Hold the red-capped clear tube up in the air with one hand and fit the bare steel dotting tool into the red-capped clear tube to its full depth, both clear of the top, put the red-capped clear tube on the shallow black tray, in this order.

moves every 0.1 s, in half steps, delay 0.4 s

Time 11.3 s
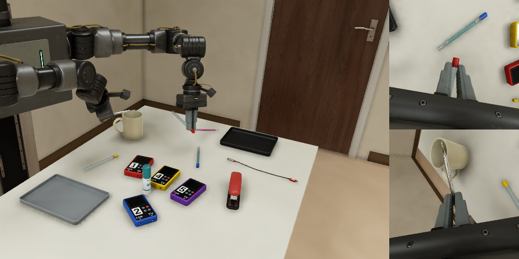C526 R436631544508566574527570434006e392575442 L505651554501597477428485432010e486586628

R535464516523540527500 L503496471506480513500e512476453
R535466516523542527500 L501496471509480515500e514476453
R535466516523542527500 L501494469509480515500e512474453
R535464516525542526500 L501494467507480515500e511472454
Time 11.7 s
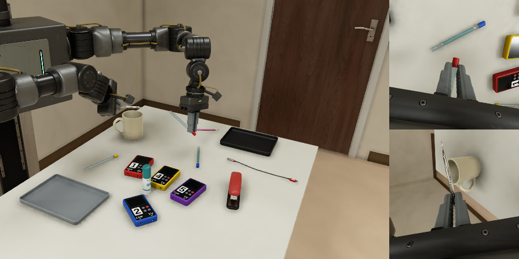C526 R442625547517557580498581442006e392581441 L505650549495598481439482423010e490581619

R535470514525540526500 L503496471506480513500e508478452
R537468514525540528500 L503494471506480513500e507478454
R538470512523540529500 L503496471506480513500e506480450
R538476510520536525500 L502496473506482513500e504482453
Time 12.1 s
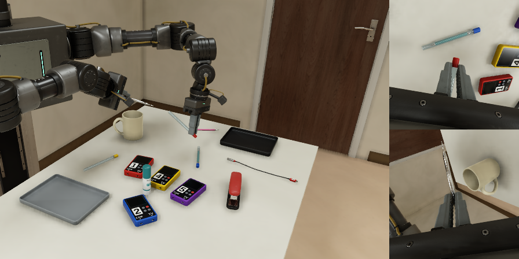C526 R449618550531549582467586461006e392587442 L506649543487598485453481414010e492576609

R537482506515530520500 L502494477506486511500e503484459
R536500498510522512500 L501496484505488507500e501488471
R535510492507512507500 L502498488503490506500e500488478
R527516491503506504500 L500498490501494504500e499488484
